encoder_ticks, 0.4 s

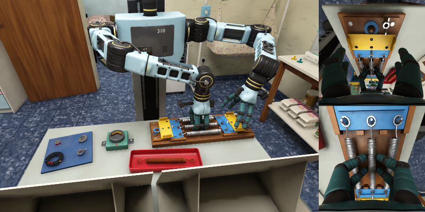R joints 89 -12 -103 66 94 -77 -98, 427 133 18, 0 0 -100, -100 7 0, 19, tips 18 -18 130, 19 17 131, -19 18 131, -19 -17 131. L joints 79 74 -85 107 102 -76 -154, 437 280 59, -2 -33 -94, 100 -7 0, 112, tips 19 66 131, 19 -66 131, -19 -66 131, -19 66 131. Torso joints 648. Base. Camera 997 -133 535, -81 15 -56, 19 98 -1
3058,1912,871,2798,3120,1167,929,19,18,-18,130,19,17,131,-19,18,131,-19,-17,131,2942,2891,1077,3267,3212,1185,301,112,19,66,131,19,-66,131,-19,-66,131,-19,66,131,648,0,0,2048

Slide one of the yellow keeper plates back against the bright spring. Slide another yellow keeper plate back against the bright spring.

3086,1916,880,2809,3142,1155,932,21,18,-18,130,19,19,131,-19,19,131,-19,-19,131,2939,2891,1074,3268,3209,1191,301,112,19,67,131,19,-66,131,-19,-66,131,-19,66,131,651,0,0,2048
